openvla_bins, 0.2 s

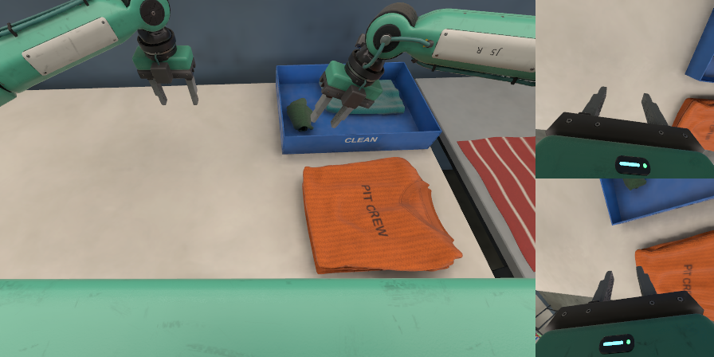R 132 -137 590, -35 51 79, 94 19 29, 42. L -214 -192 622, 0 53 85, 100 0 0, 66. Base. Head 0 57. Camera 665, 0 -54 -84

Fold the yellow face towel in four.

127 128 128 128 128 128 98 127 128 128 128 128 128 153 129 172 128 128 128
